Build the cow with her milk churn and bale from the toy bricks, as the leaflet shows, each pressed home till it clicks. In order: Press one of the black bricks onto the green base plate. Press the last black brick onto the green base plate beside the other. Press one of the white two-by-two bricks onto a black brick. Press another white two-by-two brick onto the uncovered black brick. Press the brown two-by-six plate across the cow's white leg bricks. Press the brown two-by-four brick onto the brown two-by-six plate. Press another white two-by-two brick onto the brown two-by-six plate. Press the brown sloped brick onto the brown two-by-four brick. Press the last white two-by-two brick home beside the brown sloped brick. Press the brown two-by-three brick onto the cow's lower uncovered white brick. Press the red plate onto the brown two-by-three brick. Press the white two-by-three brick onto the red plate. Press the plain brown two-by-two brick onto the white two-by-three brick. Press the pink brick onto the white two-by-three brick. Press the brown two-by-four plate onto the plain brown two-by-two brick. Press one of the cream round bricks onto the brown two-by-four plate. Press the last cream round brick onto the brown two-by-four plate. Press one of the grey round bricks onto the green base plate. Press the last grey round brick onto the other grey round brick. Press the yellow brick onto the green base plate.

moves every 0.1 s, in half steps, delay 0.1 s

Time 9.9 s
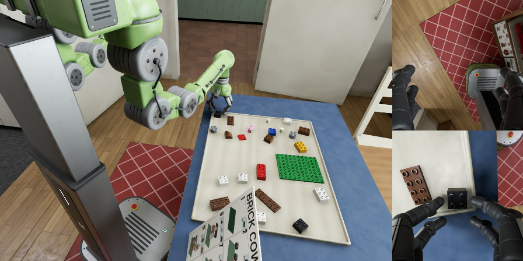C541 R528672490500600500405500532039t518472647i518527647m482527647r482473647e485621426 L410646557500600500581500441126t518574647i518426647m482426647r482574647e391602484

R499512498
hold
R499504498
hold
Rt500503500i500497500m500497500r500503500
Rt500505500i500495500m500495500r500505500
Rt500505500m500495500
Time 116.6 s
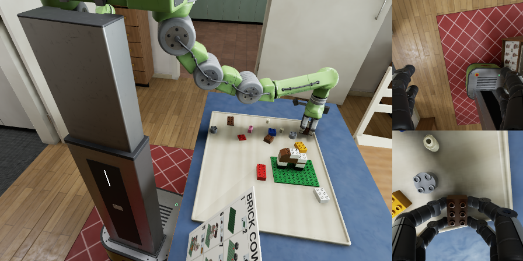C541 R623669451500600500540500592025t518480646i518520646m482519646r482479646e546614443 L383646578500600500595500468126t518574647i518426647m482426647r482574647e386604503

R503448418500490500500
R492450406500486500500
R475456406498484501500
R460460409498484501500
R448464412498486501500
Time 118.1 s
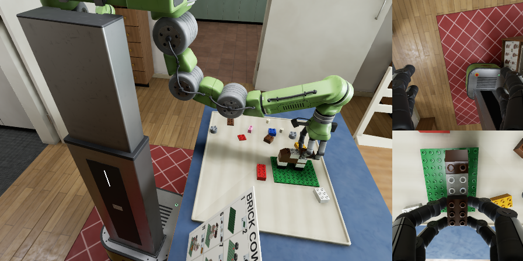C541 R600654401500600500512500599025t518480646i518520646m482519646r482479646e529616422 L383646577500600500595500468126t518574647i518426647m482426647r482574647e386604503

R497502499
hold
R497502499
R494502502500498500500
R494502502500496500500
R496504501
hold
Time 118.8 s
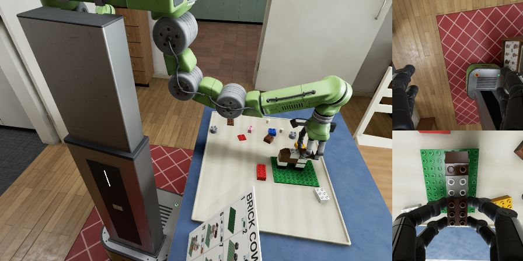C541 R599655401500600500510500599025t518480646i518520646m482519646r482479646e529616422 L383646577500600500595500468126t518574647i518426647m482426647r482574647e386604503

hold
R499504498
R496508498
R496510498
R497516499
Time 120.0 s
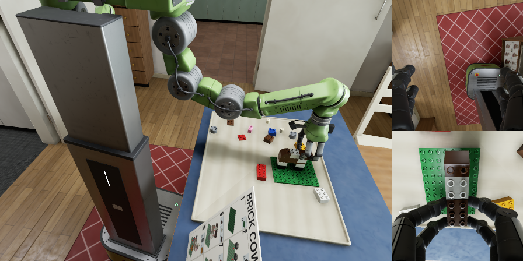C541 R599656401501600500510500600024t518480645i518520646m482519646r482479646e528618422 L382646578500600500595500468126t518574647i518426647m482426647r482574647e386604503

R497510499
R497504499
hold
hold
hold
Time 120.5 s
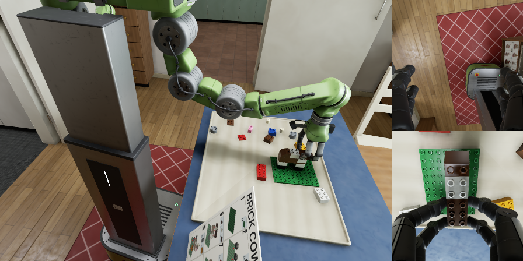C541 R599656401500600500510500600024t518480645i518520646m482519646r482479646e528617422 L383646577500600500595500468126t518574647i518426647m482426647r482574647e386604503

Rt501525488i500463481m500461478r500538480
Rt501517494i500468487m500471488r500533487
Rt500496504i500496502m500495502r500506502
Rt500465506i500527506m500527506r500475506
Rt500457503i500549501m500549501r500457502
Rt500460497i500546498m500543498r500458498
Rt500478495i500530494m500532494r500469494
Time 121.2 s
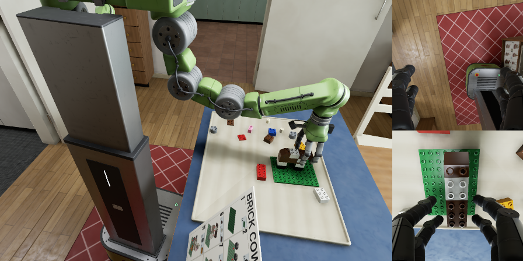C541 R599657401500600500510500600078t518449652i518543652m482542653r482458652e528617422 L383646577500600500595500468126t518574647i518426647m482426647r482574647e386604503

Rt500489497i500513496r500484496
Rt500494499i500506498
Rt500497499r500497499
Rt500501500i500499500m500499500r500500499
R497494499t500512500i500493500m500493500r500506500
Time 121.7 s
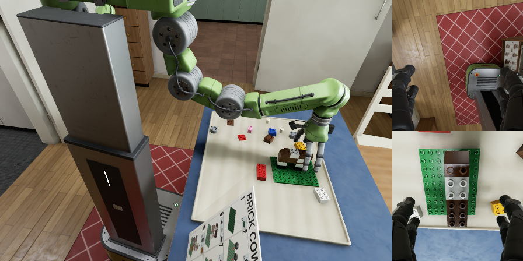C541 R599657401500600500510500600126t518426647i518573647m482574647r482427647e528617422 L383646577500600500595500468126t518574647i518426647m482426647r482574647e386604503

R496484501500498500500t500513500i500488500m500488500r500511500
R487476509500492500500t500510499i500489500m500489500r500512500
R476474519500486500500t500506499i500489499m500490499r500511499
R466476525500480500500t500505500i500489500m500489500r500511500
R460480530500478500500t500505500i500489500m500489500r500511500
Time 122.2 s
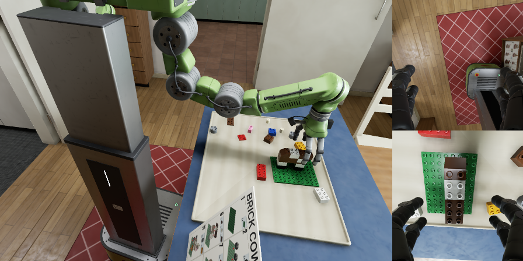C541 R596651404501600500503500600100t518441647i518557647m482558647r482442647e524615424 L383646577500600500595500468126t518574647i518426647m482426647r482574647e386604503

R458488534501476502500t500506500i500488499m500488500r500512500
R459494535501474502500t500507500i500488495m500489496r500511496
R459498535501474502500t500508500i500488490m500489491r500512491
R458502534501474502500t500508499i500487485m500488485r500513485
R458504534499474503500t500509496i500489489m500488488r500512488
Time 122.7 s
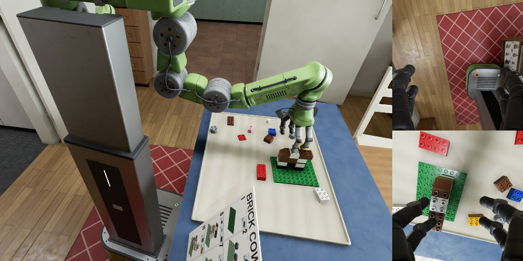C541 R587648412501600500483500599073t518450647i518539642m482541643r482459643e516614428 L383646577500600500595500468126t518574647i518426647m482426647r482574647e386604503

R458506534499476503500t500509492i500490494m500489493r500510493
R458510534500476500500t500509489i500491499m500489498r500510498
R458514534500474500500t500512488i500494499m500494499r500506499
R458516534501474502500t500510492i500496500m500495500r500505500
R459516533501476502500t500508496m500498500r500503500
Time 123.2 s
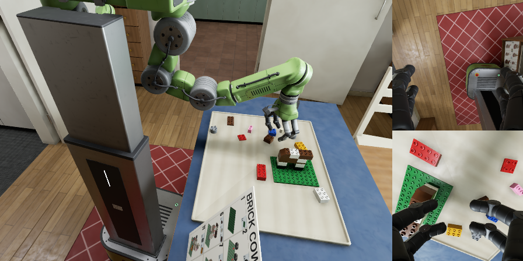C541 R575650422501600499459501591038t518469633i518523631m482524631r482476631e502615433 L383646577500600500595500468126t518574647i518426647m482426647r482574647e386604503

R459518533501476502500t500507499m500498500r500502500
R459522535501474502500t500505499i500497499m500497499r500503499
R459524535501474502500t500500499i500499500m500499500r500500499e455498509 Le499496503
R458526534501474502500t500500499i500498499m500498499r500501499e454500507
R458528534500476500500t500502500i500501500m500501500r500499500e455504504
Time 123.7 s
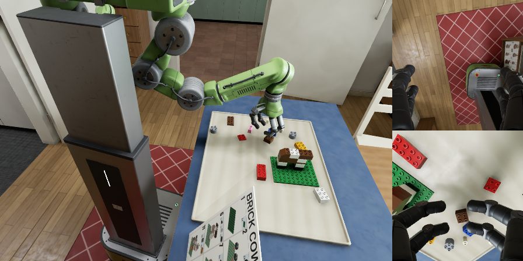C541 R566654431500600499442501581028t518477630i518521631m482521631r482479630e493617436 L383646577500600500595500468126t518574647i518426647m482426647r482574647e386604503

R459532533500476500500
R459534533501476502500
R459538533501474502500
R463540530503478501500
R469542526502482499500
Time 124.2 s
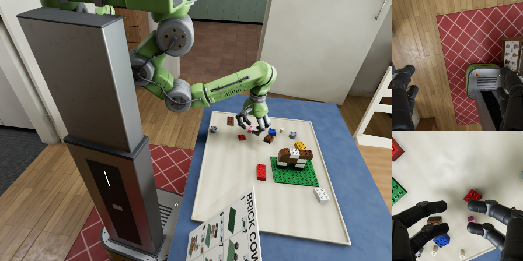C541 R554663441500600499424500565027t518479630i518521630m482521630r482479630e479622436 L382646577500600500595500468126t518574647i518426647m482426647r482574647e386605503

R476538519500486500500
R482536512500488500500
R490532507
R497526502
R498518501501498502500
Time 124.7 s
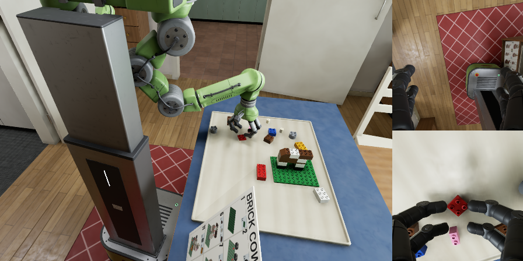C541 R550671445500600500418501557027t518479630i518522630m482521630r482479630e475625435 L382646577500600500595500468126t518574647i518426647m482426647r482574647e386605503

hold
R499504498500500500500
hold
hold
R502514499
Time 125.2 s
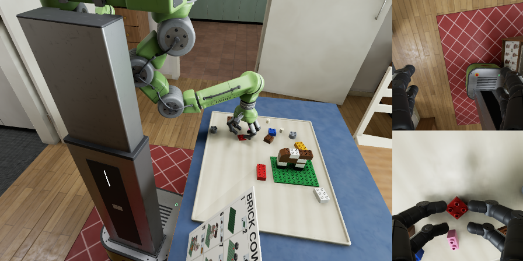C541 R549673445500600500417500556027t518479630i518522630m482521630r482479630e475626435 L382646577500600500595500468126t518574647i518426647m482426647r482574647e386605503

R502532499
R502536499
R502528499
R502518499
R499512498
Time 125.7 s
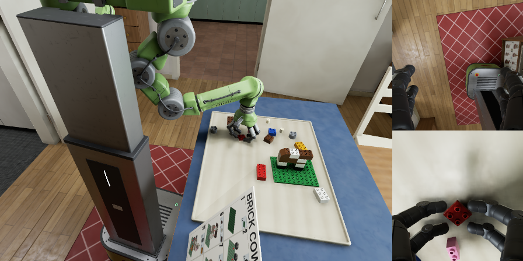C541 R550678445500600500417500556027t518479630i518522630m482521630r482479630e475629435 L382646577500600500595500468126t518574647i518426647m482426647r482574647e386605503

R498508497
hold
R499504498500502500500
hold
hold
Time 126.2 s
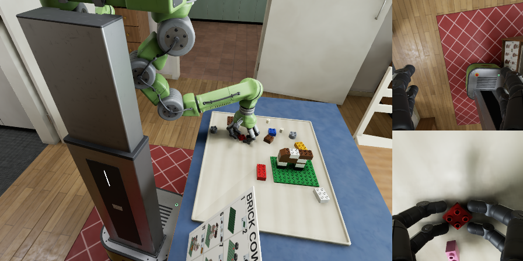C541 R550679445500600500418500557027t518479630i518521630m482521630r482479630e474629435 L382646577500600500595500468126t518574647i518426647m482426647r482574647e386605503

R501500497
R501496497i500500501
R502496499
hold
R499502498
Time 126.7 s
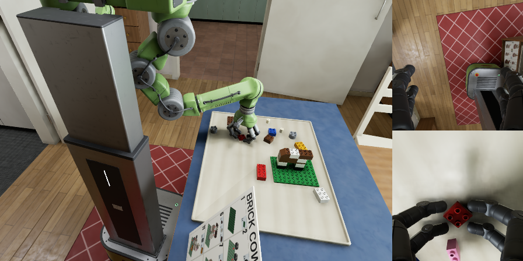C541 R550678445500600500418500557027t518479630i518521631m482521630r482479630e475629435 L382646577500600500595500468126t518574647i518426647m482426647r482574647e386605503

hold
Rt500503500i500497499m500497500r500502500
Rt500505500i500494499m500495500r500504500
Rr500504500
Rt500503500i500495500m500495500r500504500
Rt500502500i500495500m500495500r500504500
Rt500502500i500495500m500495500r500504500
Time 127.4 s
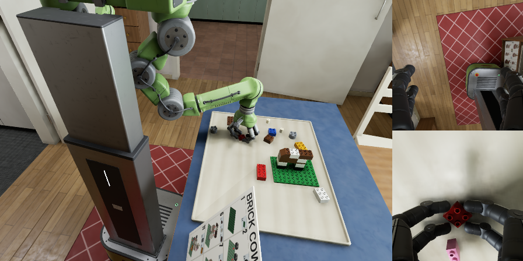C541 R550678445500600500418500557015t518484630i518515630m482516631r482483630e474629435 L382646577500600500595500468126t518574647i518426647m482426647r482574647e386605503

Rt500503500i500495500m500495500r500504500
Rt500503500i500498500m500495500r500502500
Rt500500499i500498499m500497499r500502499
Rt500503497i500493496m500493495r500507496
Rt500506496i500489494m500489493r500511494
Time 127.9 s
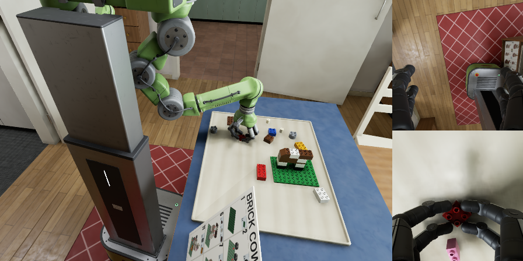C541 R550678445500600500418500557011t518485631i518512631m482512631r482485631e474629435 L382646577500600500595500468126t518574647i518426647m482426647r482574647e386605503

Rt500506497i500491495m500490494
R501500497t500504498i500492496m500492496r500509496
R505486494m500492495
R513470487500502500500t500505497i500492495r500509495
R530454473502504499500
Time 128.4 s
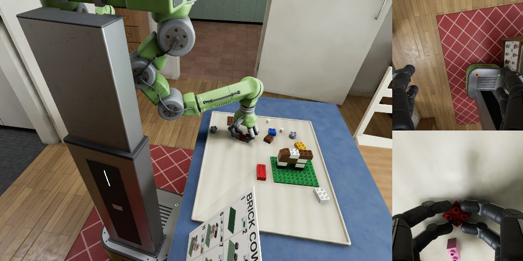C541 R551676444500600500418500557011t519485630i518512631m482512631r482485631e476628436 L382646577500600500595500468126t518574647i518426647m482426647r482574647e386605503

R548446457500508500500i500491495m500491495r500510495
R562444446500510500500
R569446441500512500500
R571450437500512500500
R573456436500512500500m500491494r500511494
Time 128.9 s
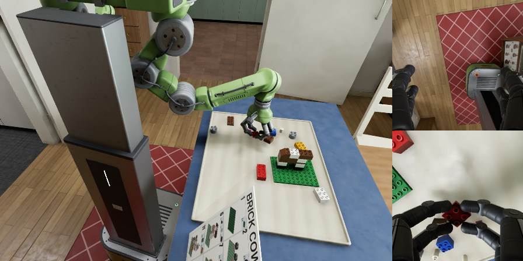C541 R562664434500600500422500563011t519485630i518512630m482512631r482485631e488622436 L382646578500600500595500468126t518574647i518426647m482426647r482574647e386605503

R574460435500512500500t500506497i500490495m500490494
R576464434499512498500t500507496i500489494m500489493r500512493
R578468433499512498500
R576472431499512498500
R575480432499512498500
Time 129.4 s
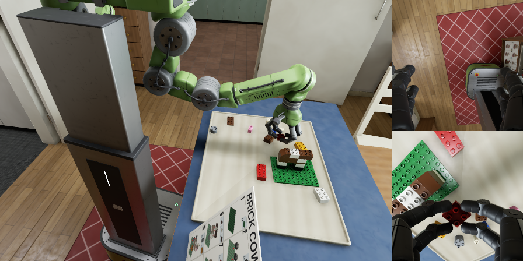C541 R584652416499600501430499572011t519485630i518512631m482512631r482485631e514612429 L383646577500600500595500468126t518574647i518426647m482426647r482574647e386605503

R571490437498512497500
R561502447498512497500
R548512457499510498500
R530522473
R514526485
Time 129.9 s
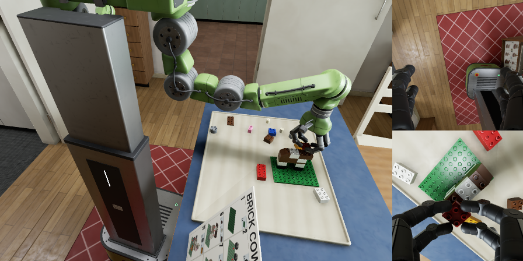C541 R599651403499600500437499578011t519485630i518512631m482512631r482485631e528609423 L383646577500600500595500468126t518574647i518426647m482426647r482574647e386605503

R504518495
hold
hold
R497502499499500498500
hold
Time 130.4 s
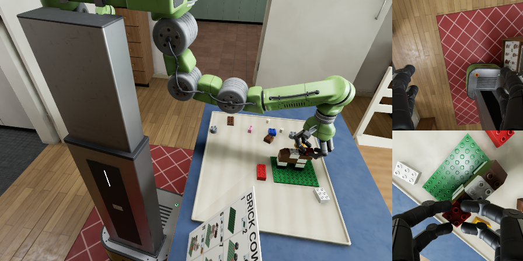C541 R601654401500600500437500578011t519485630i518512631m482512631r482485631e529611422 L383646577500600500595500468126t518574647i518426647m482426647r482574647e386605503

hold
R498502501498504497500
R497502502497506495500
R497504502
R498504501
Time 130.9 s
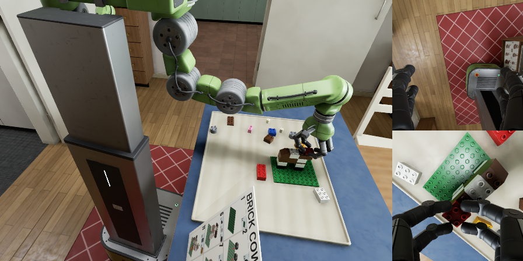C541 R601654401502600498440503580011t519485630i518512631m482512631r482485631e528612423 L383646577500600500595500468126t518574647i518426647m482426647r482574647e386605503

R497508499
R499510498
R496514498
R496518498
R494524499
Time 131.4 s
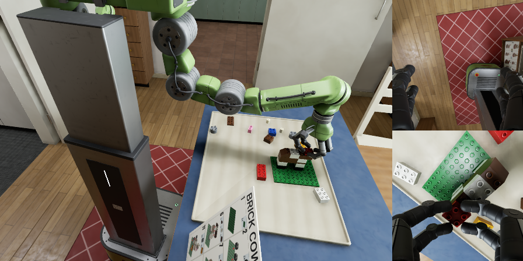C541 R601655401502600498440503580011t519485630i518512630m482512630r482485630e527613423 L382646577500600500595500468126t518574647i518426647m482426647r482574647e386605503

R494526499m501490495
R494524499499500503500
hold
hold
hold
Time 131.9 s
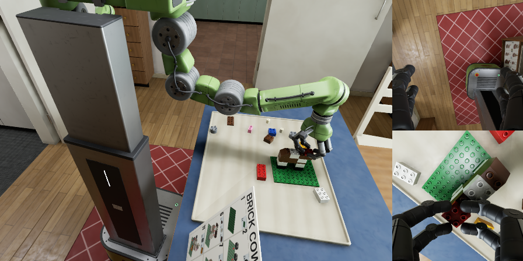C541 R601656401502600497440504580011t519485630i518512629m482512630r482484630e527613423 L382646578500600500595500468126t518574647i518426647m482426647r482574647e386605503

R496512498
R496504498i501490496m501491496r501513493
R499502498
hold
hold
hold
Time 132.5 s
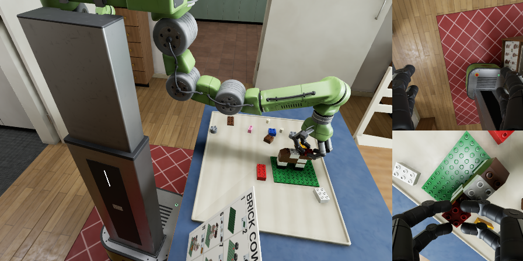C541 R601656401501600497440503580011t519485631i518512630m482512630r482484630e528613423 L383646577500600500595500468126t518574647i518426647m482426647r482574647e386605503

R496500498t500503498i500495498m500495498r500507497
R496498498t500500499i500499500m500499500r500501500
Rt500499500i500501500m500501500r500499500
R499498498t500498500i500502500m500502500r500498500
R499496498t500497500i500503500m500503500r500497500
R499494498t500495500i500507500m500508500r500494500
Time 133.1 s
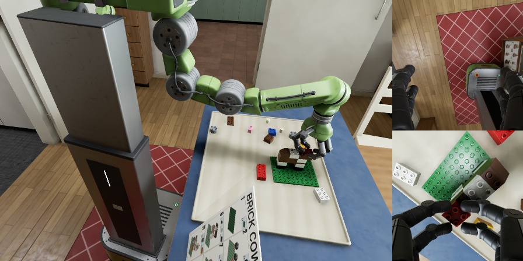C541 R601655401501600497440503580013t519484630i518513630m482513630r482483631e528613423 L383646577500600500595500468126t518574647i518426647m482426647r482574647e386605503

R497490499t500495500i500508500m500508500
R497486499r500497500
R497482499t499499500
R499482498
hold
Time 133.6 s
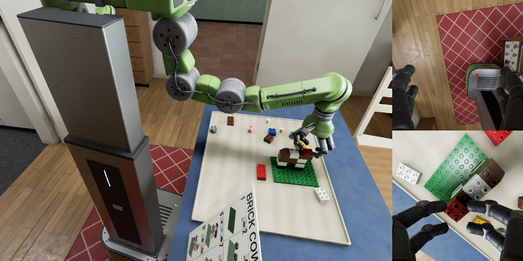C541 R600652401501600497439503580026t519478630i518521630m482521630r482478631e528610423 L383646577500600500595500468126t518574647i518426647m482426647r482574647e386605503

hold
hold
hold
Rt500498502i500502502m500502502r500498502
Rt500487511i500513511m500513511r500487511
Rt500471516i500532517m500532517r500468516
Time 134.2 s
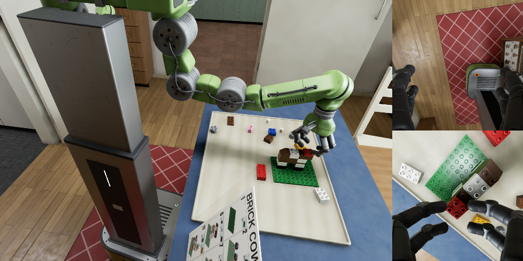C541 R601651401501600497440503580034t518475635i518525634m482525634r482475635e528610423 L383646577500600500595500468126t518574647i518426647m482426647r482574647e386605503

Rt500457513i500540514m500540514r500460513
Ri500535506m500535506r500466506
Rt500477499i500524499m500524499r500477499
hold
Ri500505499r500495499
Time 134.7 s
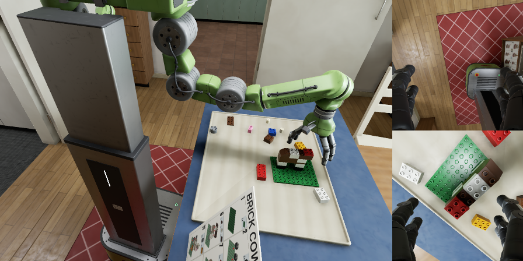C541 R601651401501600497440503580126t518428647i518573647m482573647r482428647e528610423 L383646577500600500595500468126t518574647i518426647m482426647r482574647e386605503

hold
hold
R494490495500498500500t500510500i500494500m500494500r500507500
R490482490500494500500t500513500i500488500m500489500r500512500
R483478478500486500500t500512500i500489500m500489500r500511500
R475482471502480499500t500508500i500490499m500489499r500511499
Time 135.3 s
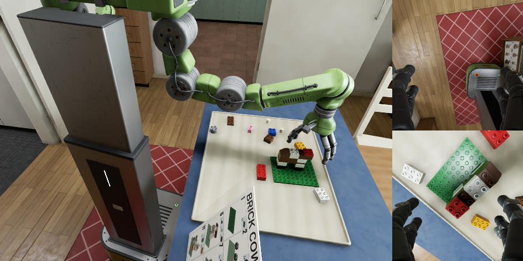C541 R600648400501600497437503578112t518437646i518565647m482565647r482435647e527608422 L383646577500600500595500468126t518574647i518426647m482426647r482574647e386605503

R476488465502476499500t500505500i500489499m500489499r500511499
R481496465501474502500t500504500i500489500m500489500r500511500
R491498465501472502500t500505500i500488500m500487500r500512500
R497502468500472500500t500506500i500487500m500487500r500513500
R501506470500474500500t500508500i500488500m500488500r500512500
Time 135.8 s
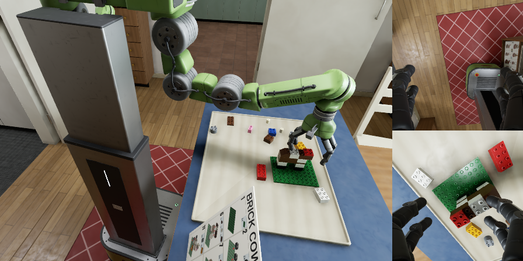C541 R595646392502600499421502562086t518446647i518548647m482548647r482452647e525606419 L383646577500600500595500468126t518574647i518426647m482426647r482574647e386605503

R504510471500474500500t500508500i500488500m500488500r500512500e508480487 Le500496500
R507510471500474500500t500509500i500489500m500489500r500510500
R511512470500474500500t500509500i500495500m500495500r500505500
R514516474500474500500t500509500i500496500m500496500r500504500
R518516473500472500500t500507500i500499500m500499500r500501500
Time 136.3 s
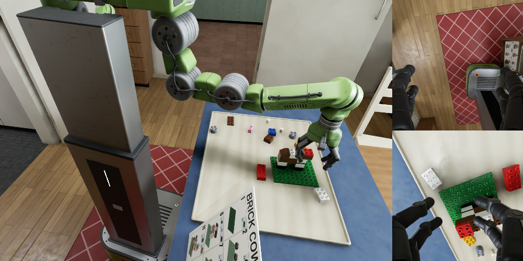C541 R598648385501600500409501542058t518460647i518534647m482533646r482467647e529603415 L383646577500600500595500468126t518574647i518426647m482426647r482574647e386605503

R518520473499472498500t500508499i500486497m500486497r500514497
R518522473499474498500t500502500i500498500m500499500r500501500
R519524475500474500500t500504500i500495500m500496500r500504500
R519524475500474500500t500502500i500505501m500506501r500495501
R519528475499474498500
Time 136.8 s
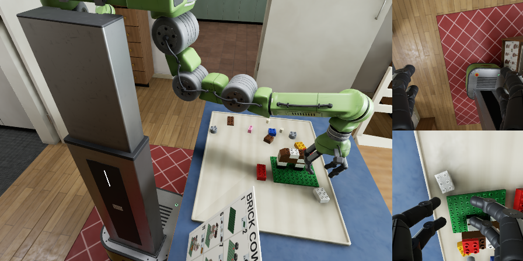C541 R603654378500600500402500518043t518468646i518527646m482527646r482472646e535601411 L383646577500600500595500468126t518574647i518426647m482426647r482574647e386605503

R518532473499474498500
R515536473499474498500
R514540474499474498500
R509540477499478498500
R503538483500484500500
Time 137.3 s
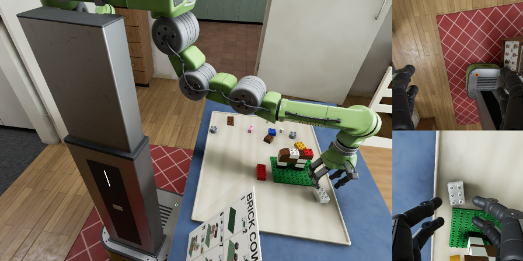C541 R608663372500600500400500495046t518469646i518531646m482531646r482470646e539601406 L383646577500600500595500468126t518574647i518426647m482426647r482574647e386605503

R500532490
R501524494499496498500
hold
hold
R497500499
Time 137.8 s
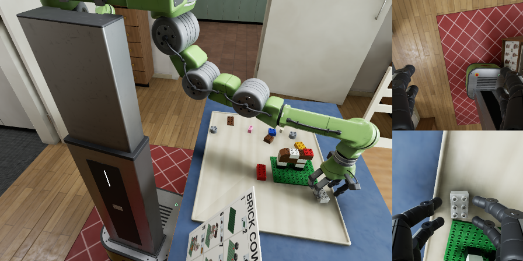C541 R608669370500600500401500489046t518469646i518531646m482531646r482470646e540602406 L383646577500600500595500468126t518574647i518426647m482426647r482574647e386605503

R497502499
hold
R496504498
R494508495500502500500
R494516495
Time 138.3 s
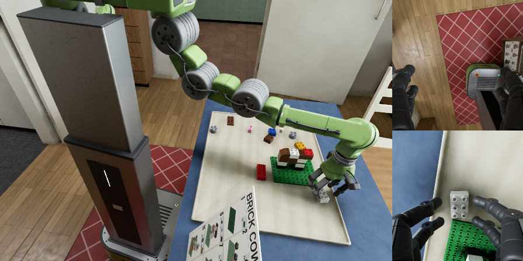C541 R608669370500600500401500489046t518469646i518531646m482531646r482470646e540603406 L383646577500600500595500468126t518574647i518426647m482426647r482574647e386605503

R496522498
R497522499
R497518499
R499512498
R497506499
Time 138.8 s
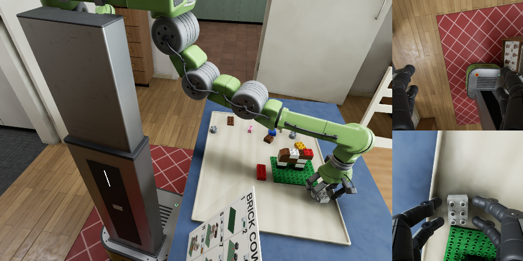C541 R607673369500600500400500490046t518469646i518531646m482531646r482470646e540604405 L383646577500600500595500468126t518574647i518426647m482426647r482574647e386605503

hold
hold
Rt500502500i500498500m500498500r500502500
Rt500504500i500496500m500496500r500504500
Rt500504500i500496500
Rt500504500i500496500m500496500r500504500
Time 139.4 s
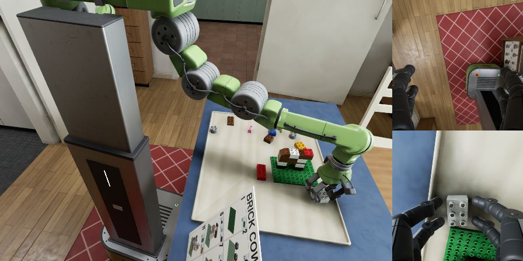C541 R607674370500600500400500490042t518471646i518529646m482530646r482471646e539604406 L383646577500600500595500468126t518574647i518426647m482426647r482574647e386605503

Rt500504500i500496500m500496500r500504500
Rt500504500i500496500m500496500r500504500
Rt500504500i500496500m500496500r500504500
Rt500504500i500496500m500496500r500504500
Rt500504500i500499500m500496500r500504500
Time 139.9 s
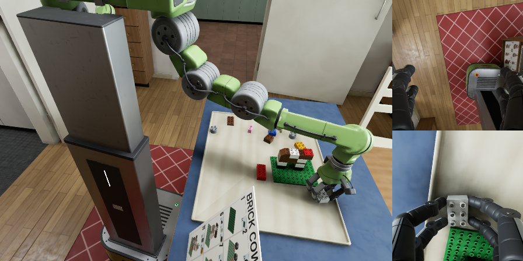C541 R607674369500600500400500490030t518477646i518523646m482524646r482477646e539604406 L383646577500600500595500468126t518574647i518426647m482426647r482574647e386605503

Rt500505499i500493498m500493498r500507498
Rt500517493i500474490m500475490r500525490
Rt500528486i500459478m500460478r500539478
R500498500t500531483i500456473m500457474r500543474
R505482504502506499500
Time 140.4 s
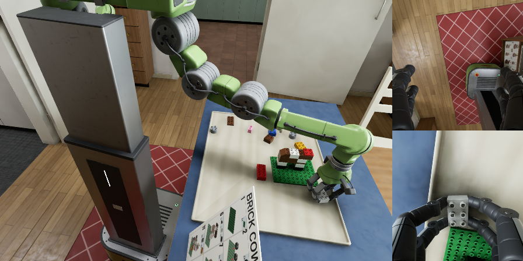C541 R607674370500600500400500490025t518480646i518521646m482521646r482480646e539604406 L383646577500600500595500468126t518574647i518426647m482426647r482574647e386605503

R511466509502516499500i500457474m500458475
R517456518500526500500
R521456524500534500500
R520458525500538500500
R514464524500540500500
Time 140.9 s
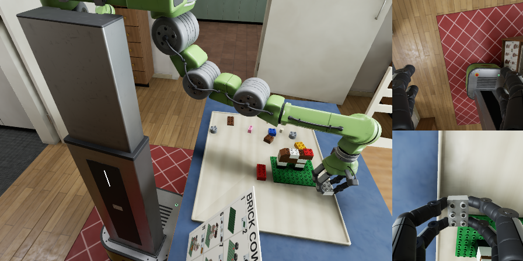C541 R611664374500600500401500510025t518481645i518521646m482521645r482480645e542601407 L383646577500600500595500468126t518574647i518426647m482426647r482574647e386605503

R510468525500540500500
R504470524500538500500
R500472524501538502500
R497474524501538502500
R496476522502538499500
